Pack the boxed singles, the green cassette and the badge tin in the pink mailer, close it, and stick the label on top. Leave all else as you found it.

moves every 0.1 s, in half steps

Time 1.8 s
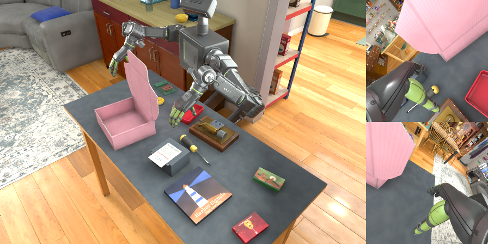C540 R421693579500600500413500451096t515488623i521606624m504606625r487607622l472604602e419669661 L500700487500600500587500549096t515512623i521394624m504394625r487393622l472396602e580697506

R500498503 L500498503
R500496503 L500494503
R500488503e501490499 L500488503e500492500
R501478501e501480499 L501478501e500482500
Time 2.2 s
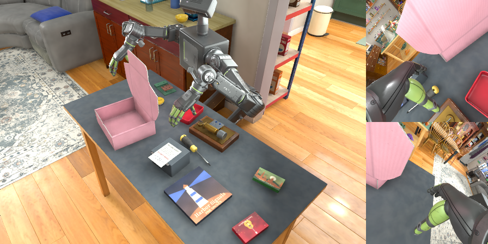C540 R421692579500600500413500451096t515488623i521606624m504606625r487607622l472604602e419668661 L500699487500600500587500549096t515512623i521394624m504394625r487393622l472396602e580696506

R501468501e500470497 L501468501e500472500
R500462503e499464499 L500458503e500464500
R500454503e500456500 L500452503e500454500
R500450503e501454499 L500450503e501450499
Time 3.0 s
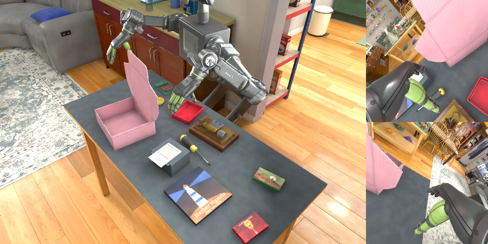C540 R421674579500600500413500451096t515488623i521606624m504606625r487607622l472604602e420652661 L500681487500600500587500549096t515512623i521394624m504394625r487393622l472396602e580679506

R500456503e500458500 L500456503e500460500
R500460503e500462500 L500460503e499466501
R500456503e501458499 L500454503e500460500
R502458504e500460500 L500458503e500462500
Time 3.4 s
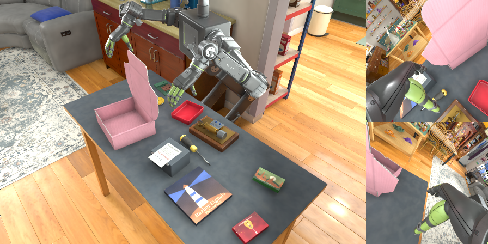C540 R421665579500600500413500451096t515488623i521606624m504606625r487607622l472604602e420642661 L499671487500600500587500549096t515512623i521394624m504394625r487393622l472396602e580670506

R502458504e500460500 L500458503e500462500
R500458503e500460497 L501458501e500462500
R500458503e500460497 L501454501e500460500
R501456501e500458497 L502454504e500460500
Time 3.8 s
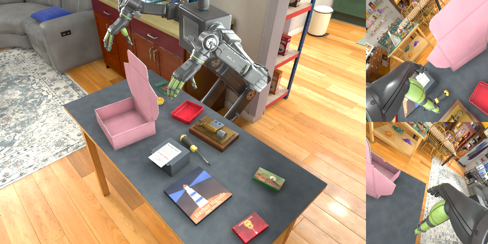C540 R421656579500600500413500451096t515488623i521606624m504606625r487607622l472604602e420634661 L500663487500600500587500549096t515512623i521394624m504394625r487393622l472396602e580661506

R503454503e501456499 L502454504e500458500
R502458504e500460500 L500458503e500462500
R502460504e500462500 L500460503e500464500
R500464503e499464499 L500464503e500468500
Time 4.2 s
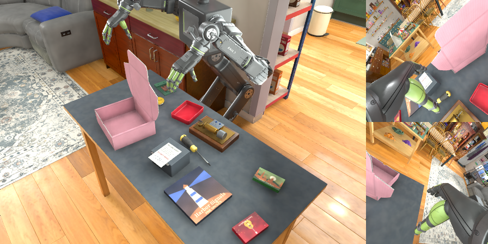C540 R421647579500600500413500451096t515488623i521606624m504606625r487607622l472604602e420625661 L499654487500600500587500549096t515512623i521394624m504394625r487393622l472396602e580652506

R500460503e500462497 L502458504e500462500
R500458503e501460499 L502456504e500460500
R502462504e501464499 L500462503e500466500
R502466504e500468497 L500464503e500468500
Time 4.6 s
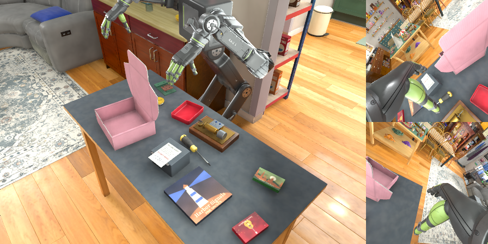C540 R421639579500600500413500451096t515488623i521606624m504606625r487607622l472604602e420617661 L499646487500600500587500549096t515512623i521394624m504394625r487393622l472396602e580644506

R500464503e499464499 L500462503e500466500
R500466503e499464499 L502466504e499472501
R502476504e499472499 L502476504e497482503
R503486503e500484497 L502486504
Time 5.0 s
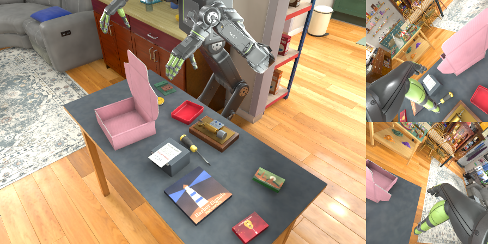C540 R421633579500600500413500451096t515488623i521606624m504606625r487607622l472604602e419609661 L499640487500600500587500549096t515512623i521394624m504394625r487393622l472396602e580638506

hold
hold
R502496504
hold
hold
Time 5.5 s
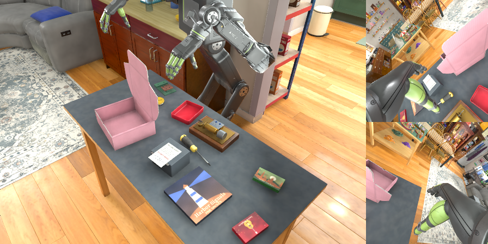C540 R421633579500600500413500451096t515488623i521606624m504606625r487607622l472604602e419609661 L500640487500600500587500549096t515512623i521394624m504394625r487393622l472396602e580638506

B500502502
B501508507
B503516515
L504500496 B505526523
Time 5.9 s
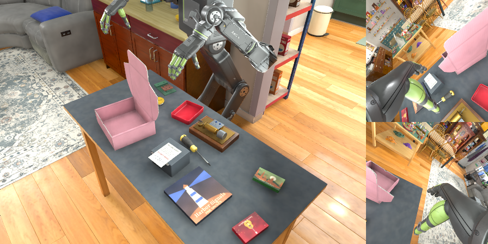C540 R423633575501600500414500449096t515488623i521606624m504606625r487607622l472604602e420609656 L503639484500600500586500551096t515512623i521394624m504394625r487393622l472396602e584638504

B506535530
B507542536
B508547542
B508551546
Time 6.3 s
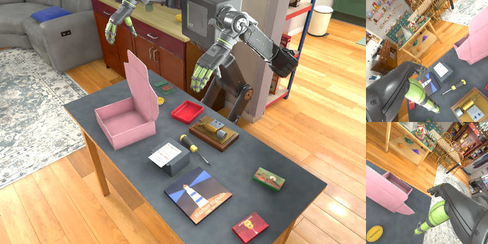C540 R436634545500600500420500440096t515488623i521606624m504606625r487607622l472604602e424609627 L525640464500600501580500559096t515512623i521394624m504394625r487393622l472396602e603638494

B508555550
B508557551
B508557551
B508554548
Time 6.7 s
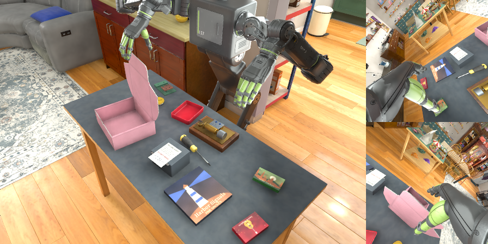C540 R460633509500600500430500429096t515488623i521606624m504606625r487607622l472604602e435609588 L560640442500600500571500571096t515512623i521394624m504394625r487393622l472396602e632638483

B508551546
B507546540
B506540535
B505532529
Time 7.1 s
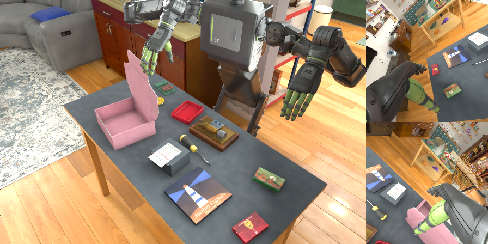C540 R483633482500600500440500420096t515488623i521606624m504606625r487607622l472604602e449609558 L592640428500600500561500579096t515512623i521394624m504394625r487393622l472396602e658637478

B504523522
B503515514
hold
hold
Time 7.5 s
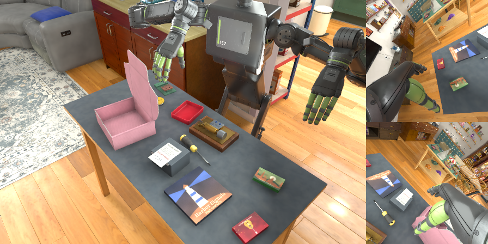C540 R493633473500600500443500418096t515488623i521606624m504606625r487607622l472604602e454609547 L604640424499600500557500582096t515512623i521394624m504394625r487393622l472396602e667637477

hold
hold
hold
hold
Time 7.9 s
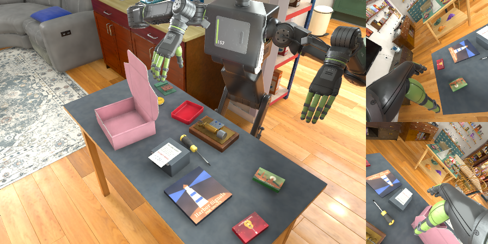C540 R491633474501600500443500418096t515488623i521606624m504606625r487607622l472604602e455609547 L602640425500600500557500582096t515512623i521394624m504394625r487393622l472396602e667638477

hold
hold
hold
R499498504 L499496504
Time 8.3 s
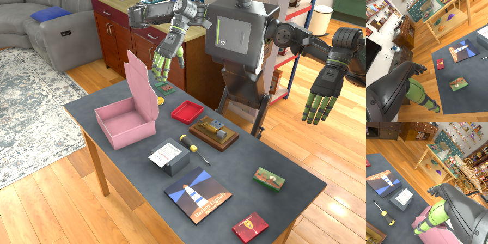C540 R492633473500600500443500418096t515488623i521606624m504606625r487607622l472604602e455609547 L603640425500600500557500582096t515512623i521394624m504394625r487393622l472396602e667637477

R500500503500500497500 L500498503
R504502501500502492500e499500501
R507506501498504485500e496496507
R511510502498506476500e492494514
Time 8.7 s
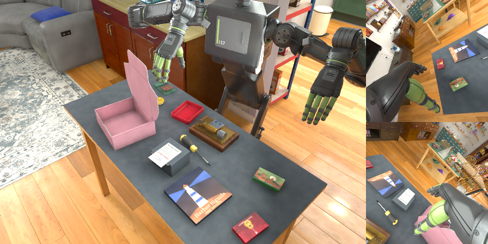C540 R493634473505600500443503418096t515488623i521606624m504606625r487607622l472604602e454609548 L603640424500600500557500582096t515512623i521394624m504394625r487393622l472396602e667638477

R514514502499508466500e489498517
R517512502498514458500e488500519
R521510501498520449500e485498525
R524504501498526438500e483494533
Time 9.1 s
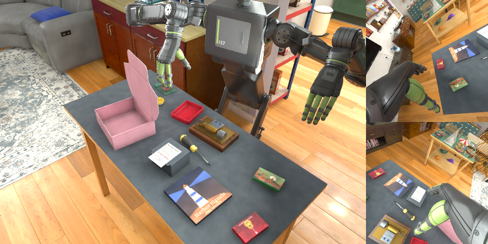C540 R498637472536593497438522425096t515488623i521606624m504606625r487607622l472604602e451608552 L603640425500600500557500582096t515512623i521394624m504394625r487393622l472396602e667638477

R524494498497530429500e480496539
R520482494500538421500e480496542
R510468490502546412500e482494543
R495452485504554405500e481496550
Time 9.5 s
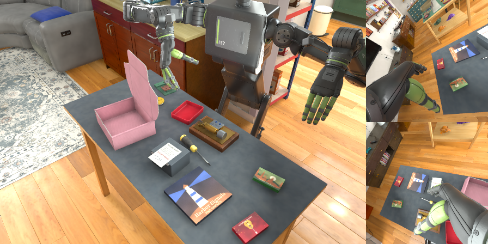C540 R504633470579558480443558443096t515488623i521606624m504606625r487607622l472604602e447607562 L603640425500600500557500582096t515512623i521394624m504394625r487393622l472396602e667638477

R474438478503560399500e481500553
R447428472504566392500e481502559
R415420471506572388500e484502559
R382422475506574385500e487502559
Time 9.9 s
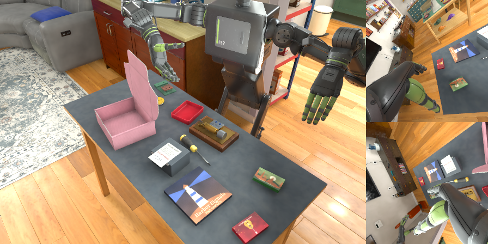C540 R493615462579492439483592465096t515488623i521606624m504606625r487607622l472604602e443607574 L603640425500600500557500582096t515512623i521394624m504394625r487393622l472396602e667638477

R349430483503576382500e488504560
R322442495501578381500e491506560
R300462513497578380500e494506557
R288484538491578383500
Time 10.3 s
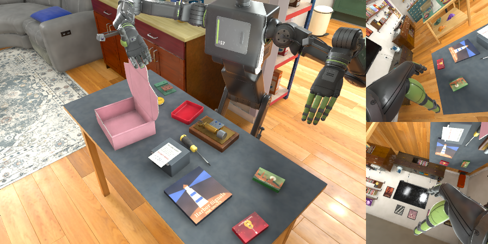C540 R453602459503452412544579458096t515488623i521606624m504606625r487607622l472604602e441608587 L603640425500600500557500582096t515512623i521394624m504394625r487393622l472396602e667638477

R289506560489576389500
R299530578486572394500
R315548593484570403500
R341558604483566413500
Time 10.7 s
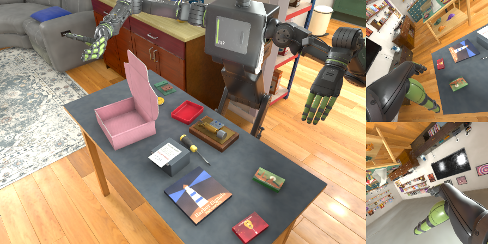C540 R405609476426475437556529422096t515488623i521606624m504606625r487607622l472604602e441610599 L603640425500600500557500582096t515512623i521394624m504394625r487393622l472396602e667638477

R367564608482562423500
R394568606482558434500e504508534
R417566598484552444500e504506528
R438556584486542454500e504504523
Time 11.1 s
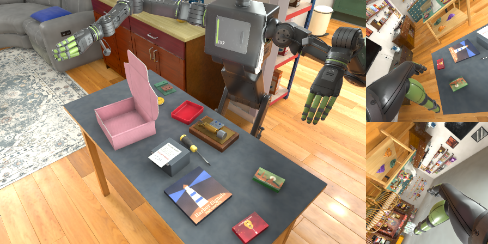C540 R379625500404514476523495403096t515488623i521606624m504606625r487607622l472604602e441612607 L603640425500600500557500582096t515512623i521394624m504394625r487393622l472396602e667638477

R459546565489532465500e503504517
R474532549493524475500
R487518532495516485500
R495504514
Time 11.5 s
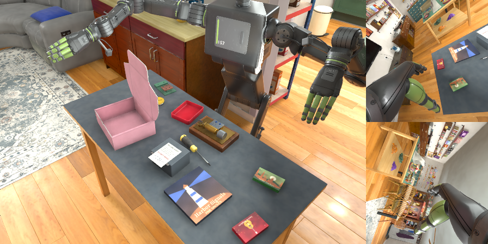C540 R373634511406533493503486401096t515488623i521606624m504606625r487607622l472604602e442613610 L603640425500600500557500582096t515512623i521394624m504394625r487393622l472396602e667638477

hold
hold
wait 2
R503496503
hold
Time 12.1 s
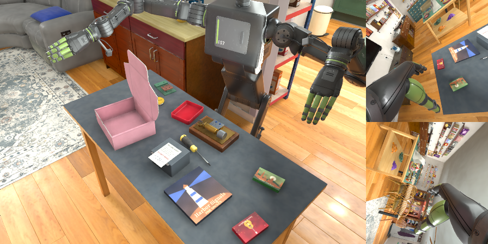C540 R373634512406533493502486401096t515488623i521606624m504606625r487607622l472604602e442613610 L603640425500600500557500582096t515512623i521394624m504394625r487393622l472396602e667638477

R503496503
hold
hold
R509510505505498491500t500503501i500497501m500496500r500497500l500498501 L485504502504498498500t500497501i500503501m500504500r500504500l500502501
R517522508511496485500t500512501i500488501m500488500r500488500l500491505 L468510503507498495500t500489501i500512501m500512500r500512500l500509505
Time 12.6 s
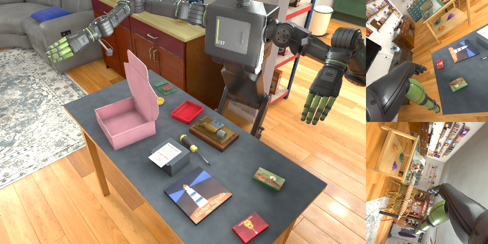C540 R373635512407536493502487401096t515488623i521605624m504605625r487606622l472604603e442613611 L601641425500600502557499582096t515511623i521395624m504395625r487394622l472396603e667635477

R519524509511496485500m500488500r500488500 L468510503507498493500t500488501m500512500r500512500l500508504e532356524
R516524509509496487500t500512500i500489500m500488500r500489500l501493503 L473508502507496495500t500488500i500511500m500512500r500512500l501507503e521332536
R516520509508496488500t500511500i500489500m500488500r500488500l501489503 L476508502508494497500t500489500i500511500m500512500r500512500l501511503
R514522508508496488500t500513500i500488500m500488500r500488500l500488502 L470510503507496498500t500488500i500512500m500512500r500512500l500513502
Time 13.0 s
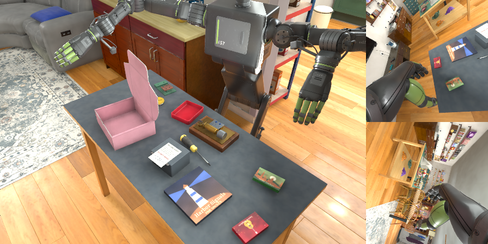C540 R377641514411545493505495400069t515504624i521589626m504589625r488590622l473590609e443612612 L595643425505600508555491583069t515496624i521411626m504411625r488411622l473411609e670606482

R513520504509496487500t500512500i500489500m500489500r500488500l499490500 L472510501506498497500t500487500i500511500m500512500r500512500l499511500e474432495
R513520504509496487500t500509500i500498500m500498500r500495500l499497499 L472510501506498497500t500489500i500511500m500512500r500512500e467432494
R523534510513496480500t500503500i500497500m500496500r500497500l500500499 L458518504510496495500t500490500i500511500m500511500r500511500l500508499
R537560518523492467500t500506499i500494499l500499500 L432534511514492491500t500492500i500506500m500505500r500505500l500505500
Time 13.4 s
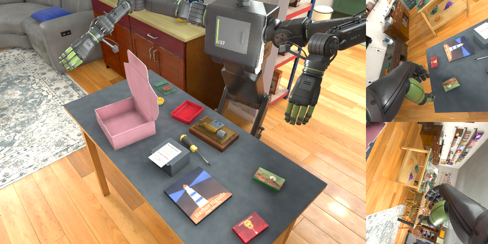C540 R381648515417556495508502400049t515516624i521580626m504580625r488580622l472581609e443611612 L588647426508599514552484584040t515481625i521426626m504427625r488426622l472423609e662591480

R545574520528488458500t501518497i500487498m500492499l500499500 L416548520517492488500t500497500i500504500m500503500r500503500l500504500
R546580518530488456500t500506499i500497499m500498499r500499500 L415556527515492492500t500501500m500501500
R549582518530488456500t500493501i500505501m500501500 L426558530508490497500t500495499i500505499m500503499
R552582518531486455500i500507501 L438556532503490500500t500498500i500500499m500501500
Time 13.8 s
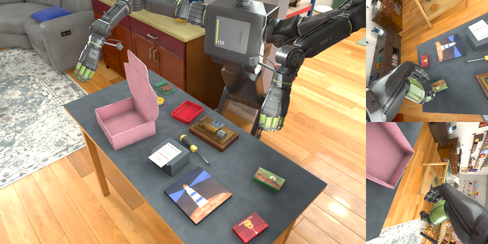C540 R391666519439579503520520404037t515524623i521574625m504576625r488578622l472580609e442610609 L571659431514596525545472585032t515478624i521431625m504430625r488429622l472427609e641579471

R550578519531486455500 L453546530497492503500i500499500
R550580517531488455500 L468530522494492503500e470504483
R549578515531488458500 L483516512e490514485
R544574514528488461500 L496506504499498501500
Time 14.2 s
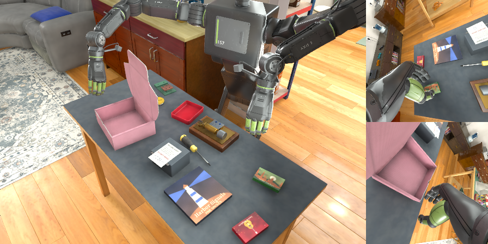C540 R401682523463591517536531412046t515516624i521578625m504577625r488578622l472580609e440613598 L563666436512596524541473587031t515476625i521430625m504430625r488429622l472427609e634579467

R539562511523492467500 L501500501
R527542509515494478500
R516522506508496488500
R507506504
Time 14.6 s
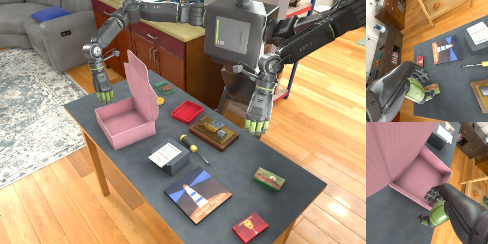C540 R409695525482594529549534420046t515516624i521578625m504577625r488578622l472580609e439617590 L562666436511597524541474587031t515476625i521430625m504430625r488429622l472427609e634579467

hold
hold
R501498501500500500500
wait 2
L504496501
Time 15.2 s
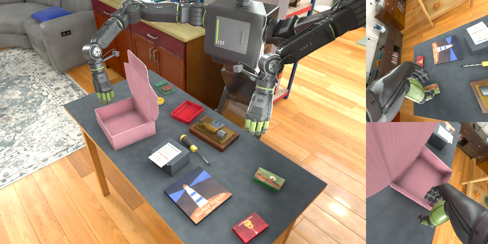C540 R409695525482594529549534420046t515516624i521578625m504577625r488578622l472580609e439618590 L562666436511597524541474587031t515476625i521430625m504430625r488429622l472427609e634579467

hold
hold
hold
R503498500t500503500i500499500m500499500r500499500l500499500
R504508496t500506500i500495500m500495500r500495500l500495500
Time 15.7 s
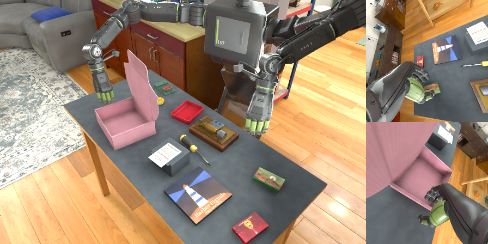C540 R409695525482594529549534420046t515517624i521578625m504577625r488578622l472580609e439618590 L563666436511597524541474587031t515476625i521430625m504430625r488429622l472427609e634579467

R507522493t500506500r500495500
R510532493t500505500i500495500m500495500r500495500l500495500
R510540493500498500500t500504500i500496500m500495500r500495500l500495500
R505542494t500504500i500496500m500495500r500495500l500495500
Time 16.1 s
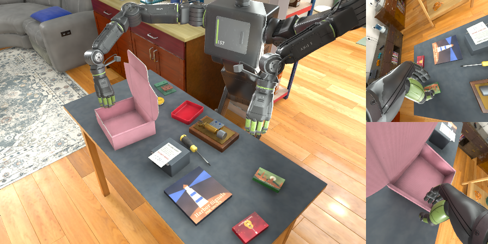C540 R410702523482594529549534420033t515523625i521571625m504571625r488572622l472574609e439621587 L563666436511597524541474587031t515476625i521430625m504430625r488429622l472427609e634579467

R504540498t500504500i500496500m500495500r500495500l500495500
R503532500t500504500i500496500m500495500r500495500l500495500
R503526503t500505500i500496500m500495500r500494500l501495500
R503514503t499505500i500496500m500495500r500494500l501495500
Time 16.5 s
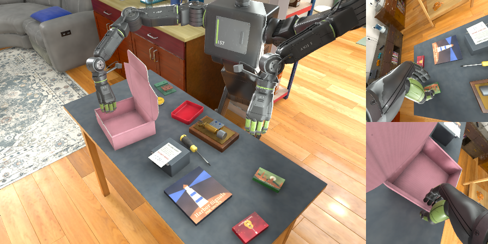C540 R411710523482594529550534420022t516528625i521566625m504564625r488565622l472567609e440625585 L563666436511597524541474587031t515476625i521430625m504430625r488429622l472427609e634579467

R501502501t499505500i500496500m500495500r500494500l500495500
Rt500505500i500496500m500495500r500494500l500495500
Rt500505500i500495500m500495500r500494500l500495500
Rt500505500i500495500m500495500r500494500l500495500
